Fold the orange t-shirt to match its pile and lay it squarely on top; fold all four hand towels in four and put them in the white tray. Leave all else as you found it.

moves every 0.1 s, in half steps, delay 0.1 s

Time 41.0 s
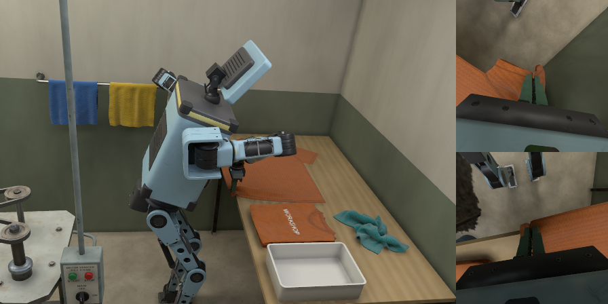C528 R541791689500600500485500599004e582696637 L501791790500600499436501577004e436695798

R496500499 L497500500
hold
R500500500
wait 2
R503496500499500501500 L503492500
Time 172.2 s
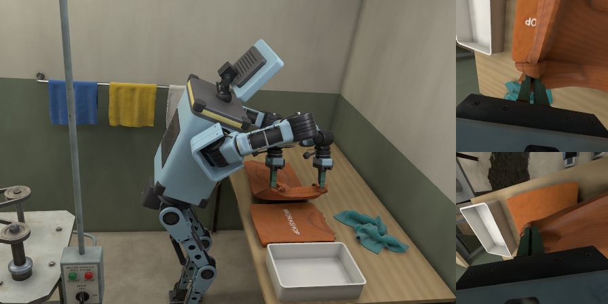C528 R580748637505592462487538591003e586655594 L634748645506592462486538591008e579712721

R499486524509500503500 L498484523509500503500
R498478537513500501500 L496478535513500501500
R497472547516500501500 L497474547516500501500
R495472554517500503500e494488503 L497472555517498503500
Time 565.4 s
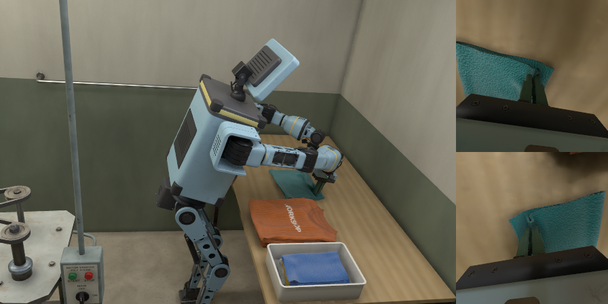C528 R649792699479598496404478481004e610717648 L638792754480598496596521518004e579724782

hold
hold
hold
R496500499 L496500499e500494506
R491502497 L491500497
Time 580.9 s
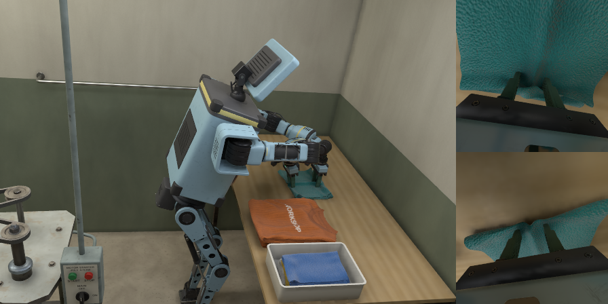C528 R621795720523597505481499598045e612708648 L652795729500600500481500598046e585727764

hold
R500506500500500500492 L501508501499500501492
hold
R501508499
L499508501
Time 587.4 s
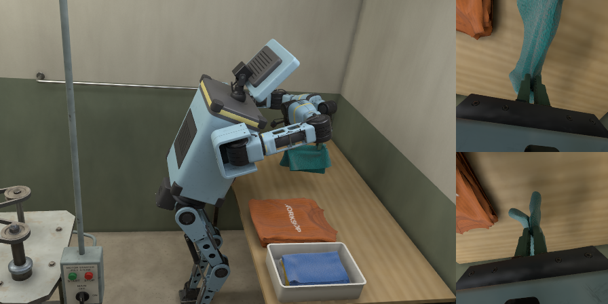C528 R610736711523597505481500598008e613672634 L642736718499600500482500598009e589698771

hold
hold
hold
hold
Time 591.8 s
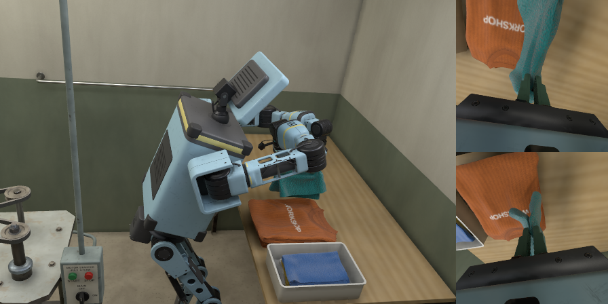C528 R591736651523597505480500598008e595672572 L623737658499600500481500598009e570698709

B500479500
B500475500
B501472500
B501470500
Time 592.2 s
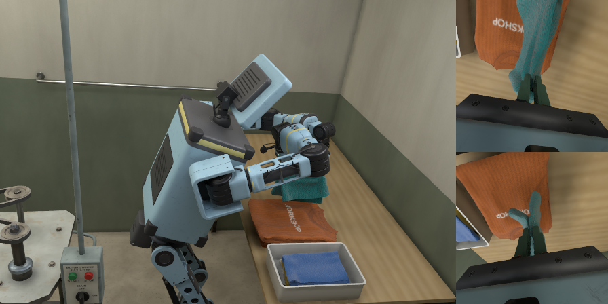C528 R593736641523597505480500598008e597672562 L625736648499600500481500598009e572698699

B500467499
B500465499
B500464500
B500463500
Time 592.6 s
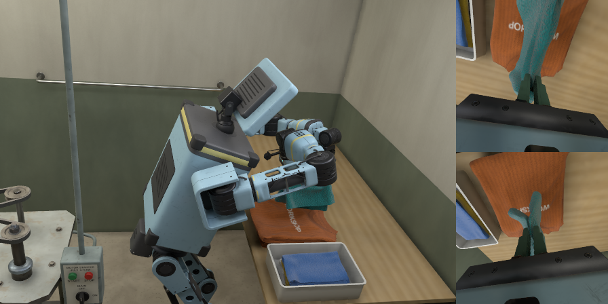C528 R596736627523597505480500598008e600672548 L628736634499600500481500598009e575698684

B501462500
B501463500
B500464500
B500465500
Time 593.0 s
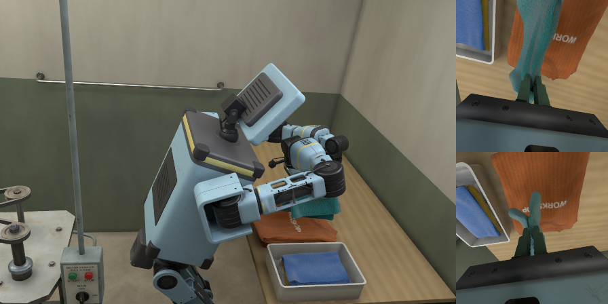C528 R600736611523597505480500598008e603672532 L632737618499600500481500598009e579698668

B500467500
B500470499
B500474499
B501477500
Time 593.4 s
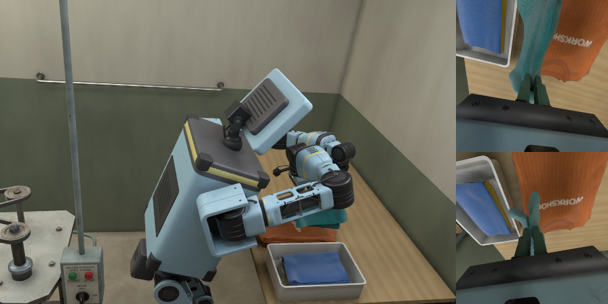C528 R602736597523597505481500598008e606672519 L634736604499600500481500598009e582698655

B501481500
B500485500
B500490500
B500494500
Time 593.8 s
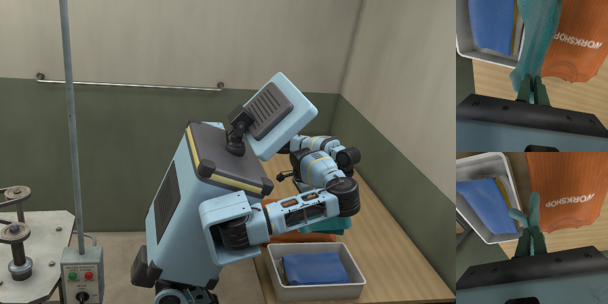C528 R604736589523597505481500598008e607673512 L636737596499600500481500598009e583698648

hold
hold
hold
hold
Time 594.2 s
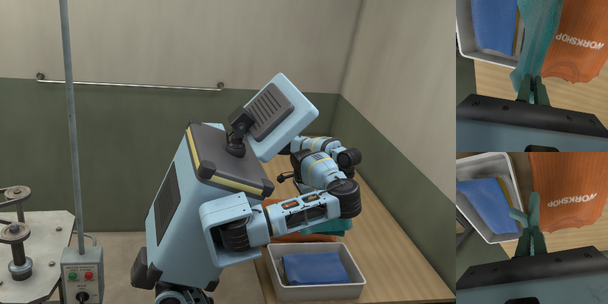C528 R604736589523597505481500598008e608672511 L636737596499600500481500598009e583698648

hold
hold
R500500500
hold
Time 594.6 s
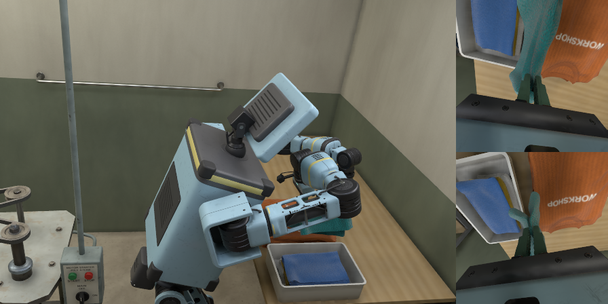C528 R604736589523597505481500598008e608672511 L636736596499600500481500598009e583698648

hold
hold
hold
L500500500
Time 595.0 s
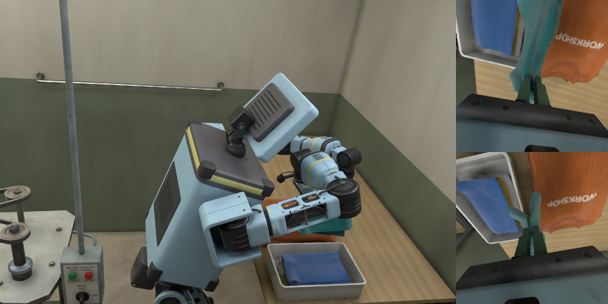C528 R604736589523597505481500598008e608672511 L636736596499600500481500598009e583698648

hold
hold
hold
R496500490497500500500 L497500489497500500500
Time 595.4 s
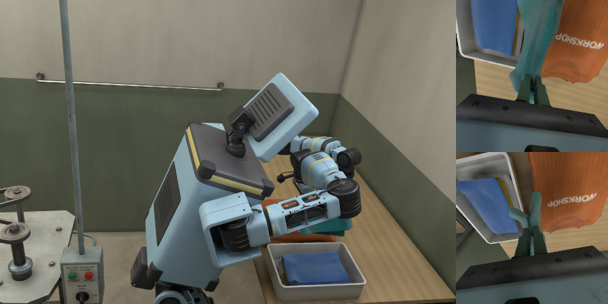C528 R604736589523597505481500598008e608673511 L636737596499600500481500598009e583698648

R491500478496500499500 L493500476496500499500
R489500465493500499500 L488500463493500499500
R486498456490500499500 L485498455491500497500
R484500448489500497500 L485498447490500499500
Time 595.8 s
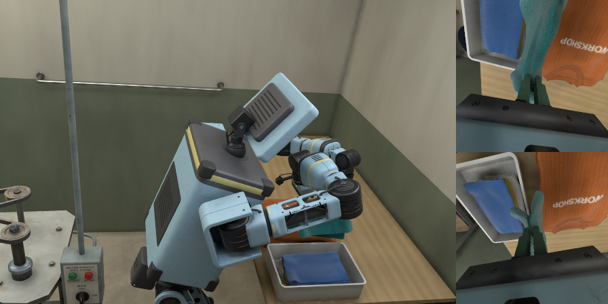C528 R602736582524597500481505598008e608671508 L634736588500600495481505598009e584700646

R483500442489500497500 L485498441487500499500
R485498438487500499500 L483500437486500497500
R485498438486500497500e497482475 L483500437486500497500
R488500438486500497500e494480477 L486500437486500497500
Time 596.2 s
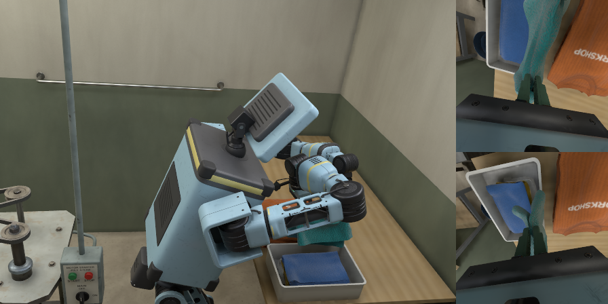C528 R598736569526596492481513597008e608668502 L630736575502599486481514597009e585702642

R490500438486500497500e498486473 L488500435486500497500e507506476
R492498439484500499500 L493498435486500497500
R496498441486500497500 L496498438486500497500
R502500441486500497500 L499500441486500497500
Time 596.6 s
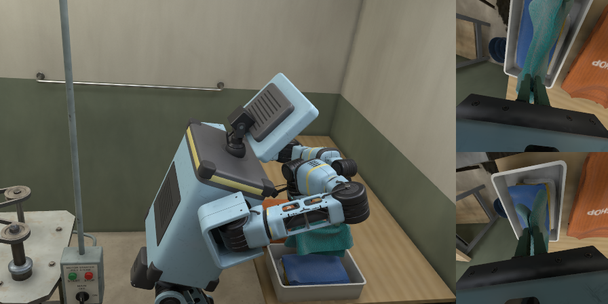C528 R597736556528594482481523595008e607666495 L629736561503597476482524595009e587704636

R505498441486500497500 L503498439487500496500
R507498440484500496500 L506498439486500497500
R510498440483500497500 L510498440483500497500
R512500439483500497500 L512500439482500496500
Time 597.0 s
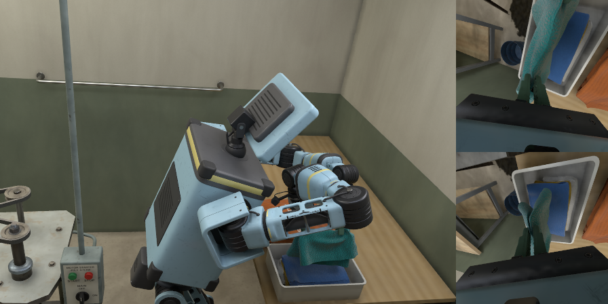C528 R598736543530591473481534592008e606665488 L630736548505594466482534592009e588706629

R513502438483500497500e492492470 L513500438483500495500
R513502438482500496500 L512502436484500496500
R512502439482500496500 L512502436483500497500
R512506442483500495500e490486476 L512504439482500496500e501510470
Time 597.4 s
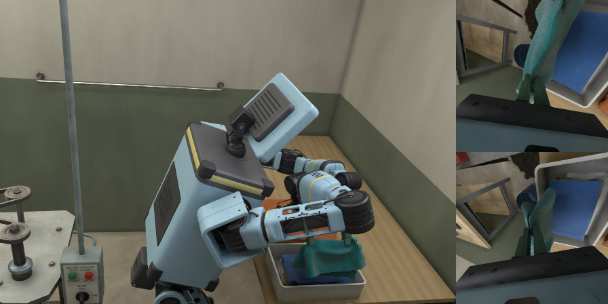C528 R601736529532587461482545587008e605664481 L633737535507589455483545588009e588709620

R512506442483500495500e486476483 L510504443482498496500
R510506446483500497500e487478485 L509506448482498496500
R509506453483500497500e496494487 L508506452484500496500
R507504470e498502493 L507504470490500499500
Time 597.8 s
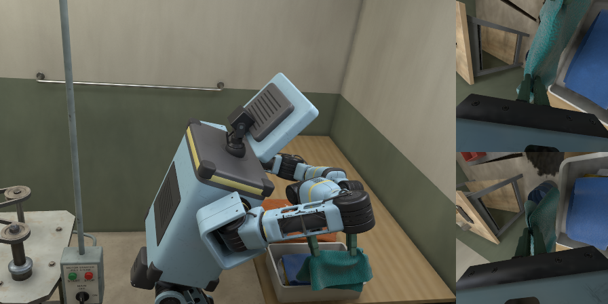C528 R603738518534581451483556581008e603661477 L635738523510583445484556581009e587711615

L504502490496500499500
L500498500
R500500503497500500500
hold
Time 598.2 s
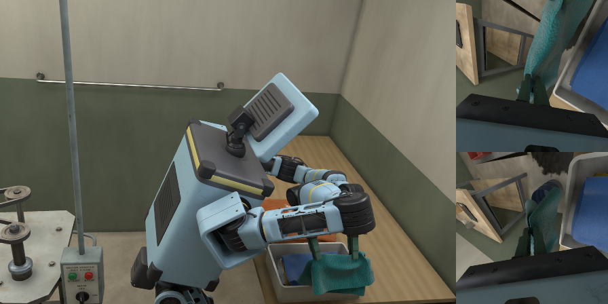C528 R603738516534580450484558580008e603661477 L635738522510582443484558580009e587712614

R500500500
hold
hold
hold
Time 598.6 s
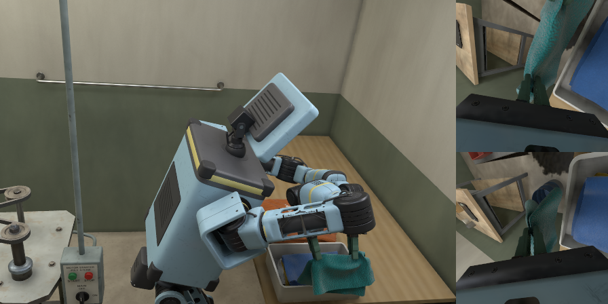C528 R603738516534579450484558580008e603661477 L635738522510582443484558580009e587712614

R504508482496500499500 L504508482494500500500
R506518465491500497500 L508516463490500499500
R508528457490500499500 L508528457490500499500
R508532466490500499500 L506532465491500497500
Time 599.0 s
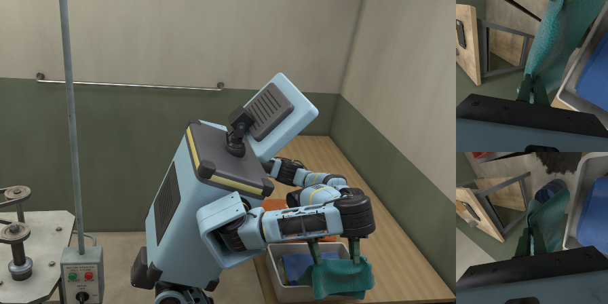C528 R604742510535577446484562577008e603663475 L636742516510579439485561577009e586715609

R503538483491500497500 L503536483490498496500
R499538501491500497500 L500538500489500497500
R495540517490500499500 L497540517490500499500
R495540528490500499500 L495540528490500499500
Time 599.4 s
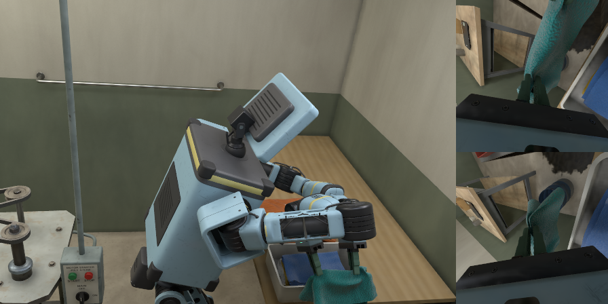C528 R605750509536572441485567573008e607669481 L636750515512574434486567573009e584722611

R494532535493500499500 L494532535493500499500
R492522537496500499500 L492524540494500500500
R491516541496498499500 L491516541494500500500
R489514545496498499500e504514562 L489514545
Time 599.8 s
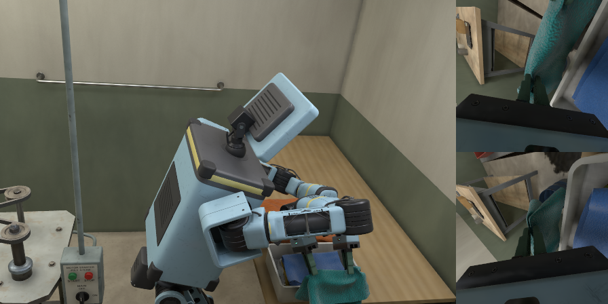C528 R603756517537569438486570570007e610675494 L635756523513571431486570570008e582729621

R490510548497500500500e500508561 L490510548497500500500
R490510551497500500500e494498567 L491510550496500499500
R490512548497500500500e489492570 L492512548e487512548
R491510547e488498561 L491510547e487508545
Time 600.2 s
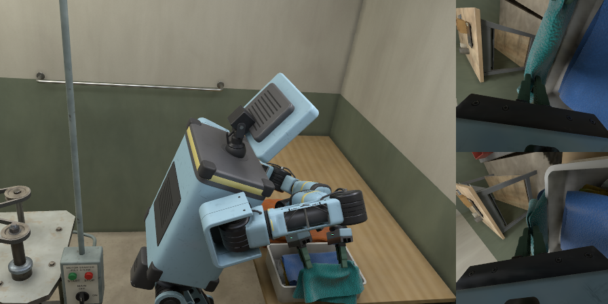C528 R601758528537568437486572568008e609675508 L633759534513570430486572568008e579733632

R491512544 L491510544e485508541
R491514541 L492516543499500501500
R492512543 L492512543
R491514544 L492516543
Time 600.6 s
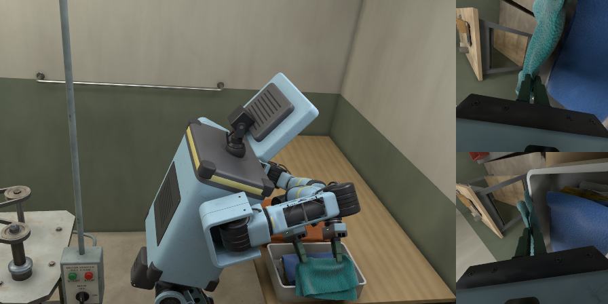C528 R599761538537568437486572568007e607678518 L631761543513569429486572568008e576735640

R491516541 L492516543
R491516538 L492516540
R492516534 L494516533
R495514528 L496514527
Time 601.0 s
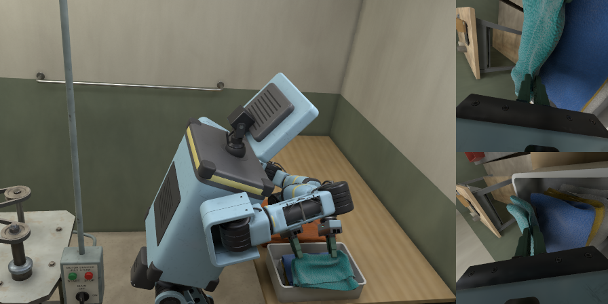C528 R597764546537568437486572568007e606682525 L629765552513569429486572568008e572738647

R496512521 L496510521
R496508516 L497508517
R497504509
L500502503
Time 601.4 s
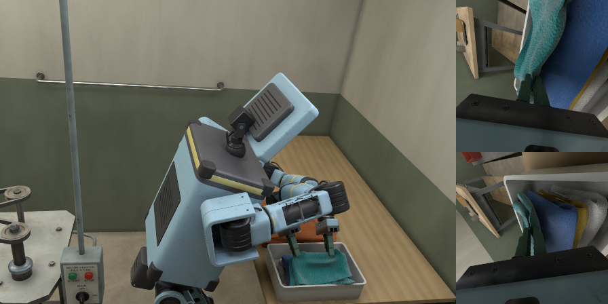C528 R596766550537568437486572568007e605685529 L628767555513569429486572568008e570739650

L500500500
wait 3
R499502504 L500502506
R497506511 L497504511
R496508518500500500500 L497508517501500501500
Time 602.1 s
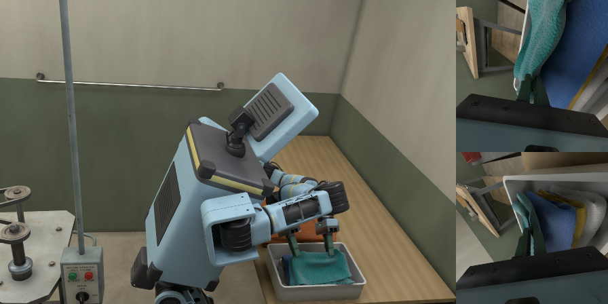C528 R596767550537568437486571569007e604685530 L628767556513570429486572568008e569739651

R496510521503500500500 L496510521503500500500
R496512521 L495512523503500500500
R493514521504500501500 L495514523504500501500
R495514523504500501500 L496516521506500503500
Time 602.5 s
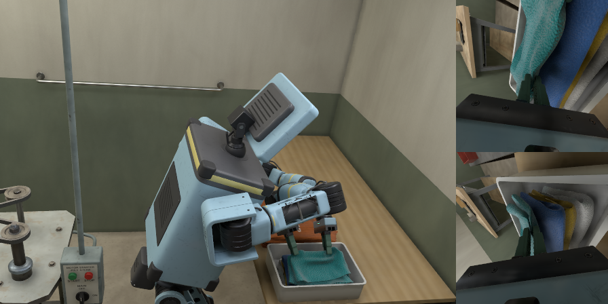C528 R595769555537569438486570570008e603688533 L627769560513571431486570570008e568739654

R495514523507500501500 L498516523507500501500
R496516521509500503500 L498516523507500501500
R495516520509500503500 L496516521510500501500
R496516516509500503500 L496518516510500501500e503490506
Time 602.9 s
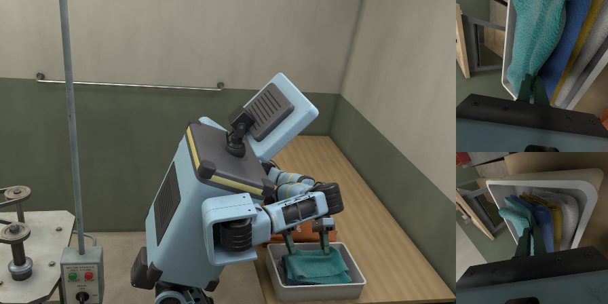C528 R595772560536573441485566573008e603690534 L627773565512574434485567573008e567739656

R497518511510500501500 L499516510509500503500
R499516507507500501500 L500516506507500501500
R499512504504500501500e500500500 L500512503506500500500
R499506501504500501500 L500506503
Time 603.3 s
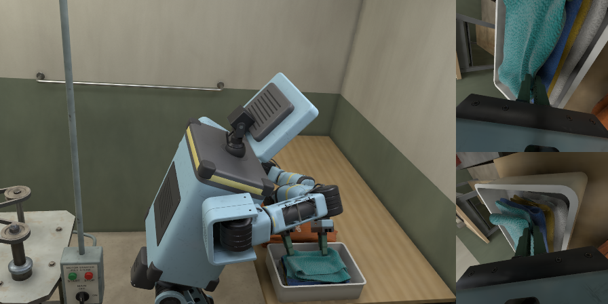C528 R594776562535576445484563576008e603692534 L626776567511578439485562577008e567738656

hold
hold
L500502500
R500500500500502500510 L500502500500500500508
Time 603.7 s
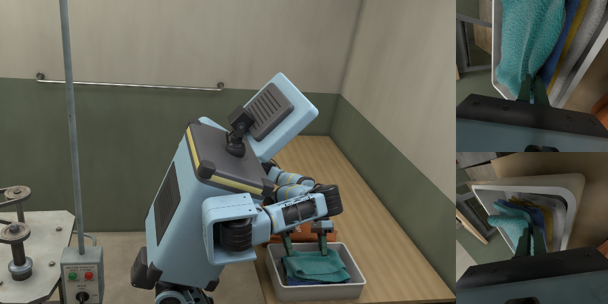C528 R594776562535577446484561577008e603691534 L626776567511579439485562577008e567738656

R500500500500500500508 L500500500
R500500500500500500512 L500498500500500500510
R500498500 L500496500
R500494503 L500494503
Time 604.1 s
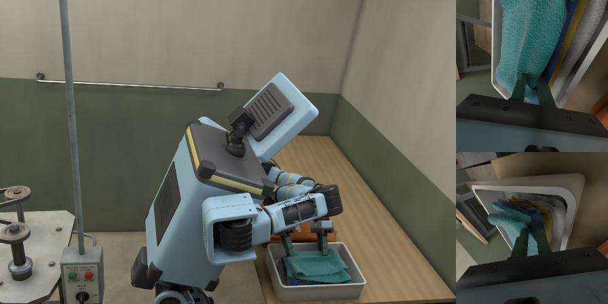C528 R594776562535577446484562577018e603691534 L626776567511578439485562577026e567738656

R500490506 L499490504
R499486507 L499486507
R497478514 L497478517
R495470523500500500504 L496470524501500501504
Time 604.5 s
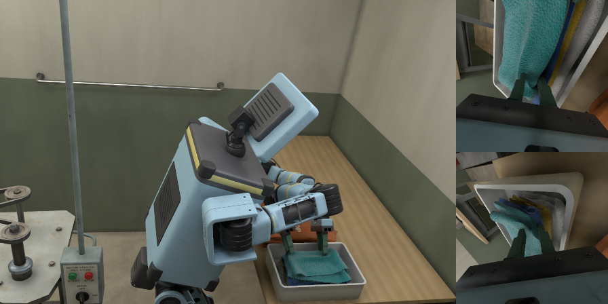C528 R594773563535577446484562577026e602690535 L626774569511579439485562577026e567737658

R495464528504500501500 L495464526507500501500
R495458526511500503504 L495458526514500503504
R497444517524500504500 L496446518524500504500
R499436507534500508503e520446439 L499436510533500506503
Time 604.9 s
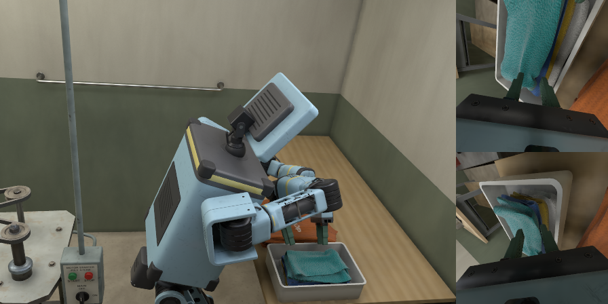C528 R592765569534580451483556581034e603684532 L625765574510583445484556581034e570729660

R503434497537500508500 L500434497537500508500
R503440489537500508503 L503440491538500506503
R503446489534502508500 L507448490535502506500
R503452489530502507504 L510454490533500506504e540432441
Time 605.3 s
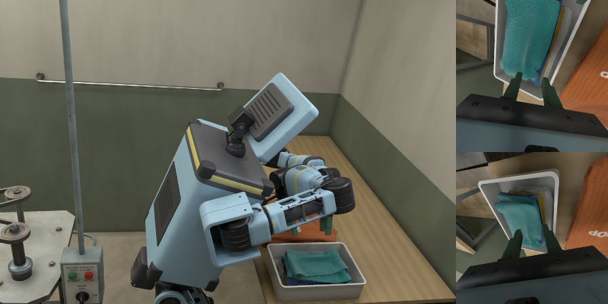C528 R593751568529592475481531593040e608674514 L625751574506595469482532593040e580715650

R503458486527500507500 L510458487530500507500
R504460482527500507504 L507458481528500505504
R504466479527500507500 L504466479528500505500
R504472479526500505500 L504470479527500504500
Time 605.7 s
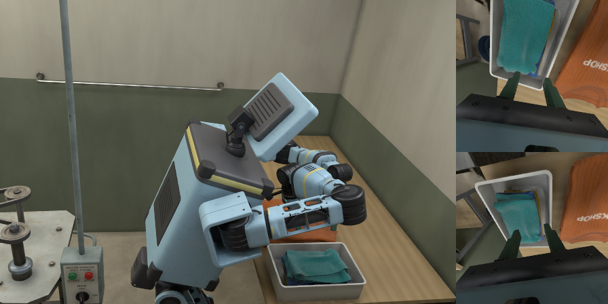C528 R594741565525597495481510598048e609672496 L627742570501600490481510598048e586703637

R503484486516500504500 L503484489
R501496496 L501494496506500500500
R500502503500500500500
L500500503
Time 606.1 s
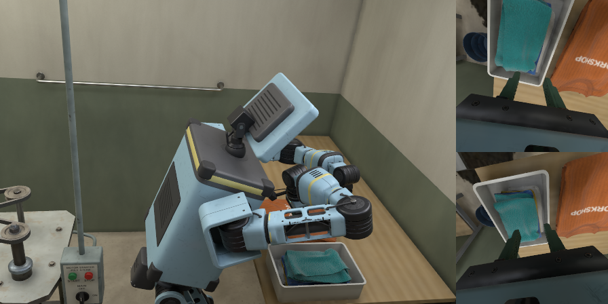C528 R594739562523597505480500598048e609672489 L627739568499600500481500598048e588699631

hold
hold
hold
hold
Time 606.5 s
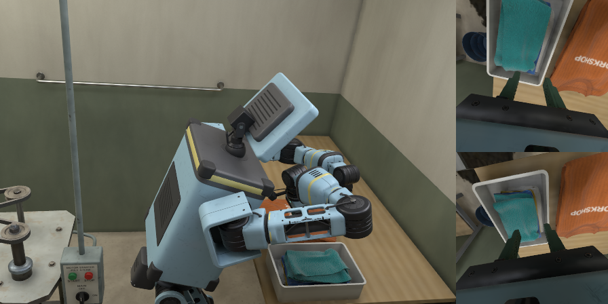C528 R594739562523597505480500598048e609672489 L627739568500600500481500598048e588699631

L501502499
hold
hold
hold
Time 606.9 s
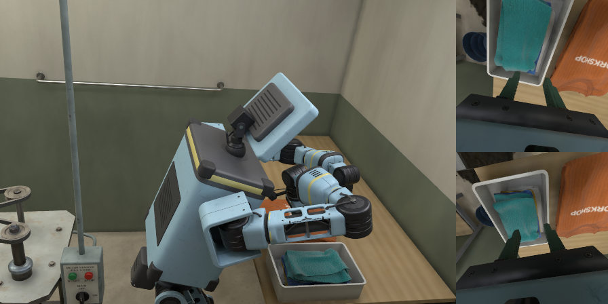C528 R594739562523597505480500598048e609672489 L627739568500600500481500598048e588699631

R501500490 L507504496
R504502479500500503500 L511510488
R506504467499500504500 L515516481
R506504459499500504497 L518522478500500500496
R506506453499500504500e492500448 L522526477
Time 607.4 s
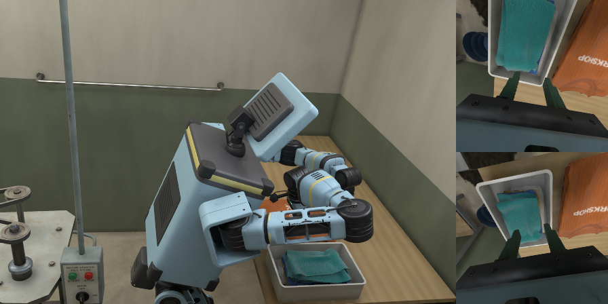C528 R595739557521598504480500598048e609674482 L630742565499600500481500598048e588701626

R508508449497500506500 L525528474499500499495
R509508448497500506500 L525530474
R509508448499500507500 L524532476
R508510449499500507500 L519534477
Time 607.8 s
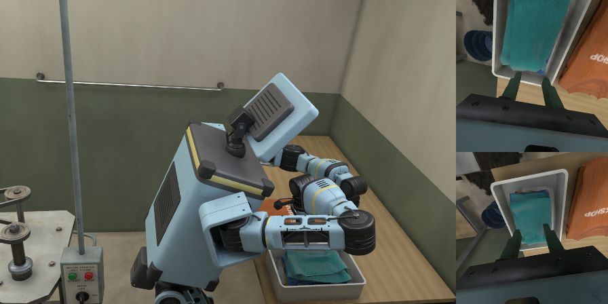C528 R597741546517598504480500598045e606676469 L635748560499600500481500598043e588703619

R508510452499500507500 L518534478500500500496
R508510455497502506497 L518534481
R506512456499502507500 L517536483
R508514457497500509500 L514536486
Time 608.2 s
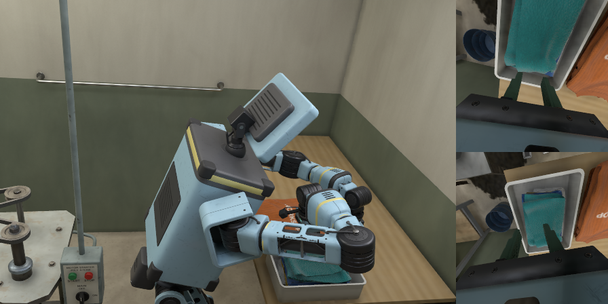C528 R598743536512599503481500598042e602679457 L639756555499600500481500598039e588706611

R511514460496500510500 L512536487501500499497
R511514463497500509500 L510536487
R511516466499500510500 L508536489
R511514472499500510500 L508532491499500499500
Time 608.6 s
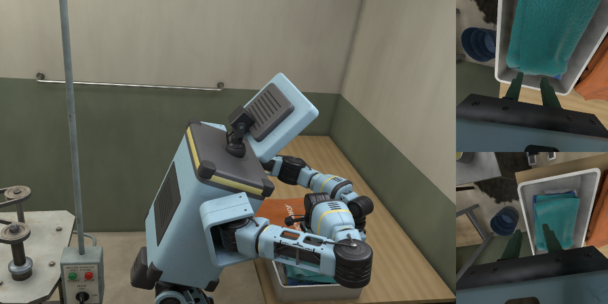C528 R600746527505600501480500598042e598683449 L641764553499600500481499598036e587709605

R508512477497500509500e490504485 L507528493
R505510483 L504524496
R505508489500500503500 L501516499500500500497
R504504493500500503500 L501508499500500500497
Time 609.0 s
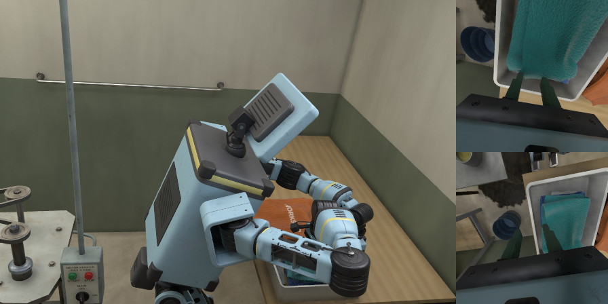C528 R602749522500600500480500598042e596685446 L642770551499600500481500598036e586712603

hold
R500500500
hold
hold
hold
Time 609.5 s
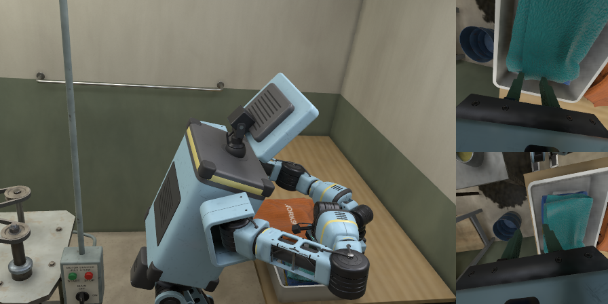C528 R602749522499600500480500598042e596685445 L643771551499600500481500598033e586712603

L497504500e501496504
L496510501
L493514502
L492518500
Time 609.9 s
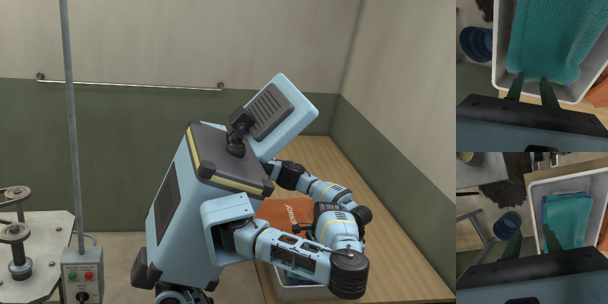C528 R602749522499600500480500598042e596685445 L642772551499600500481500598033e586712604

L492520500
L492520503
L493516502
L494512500
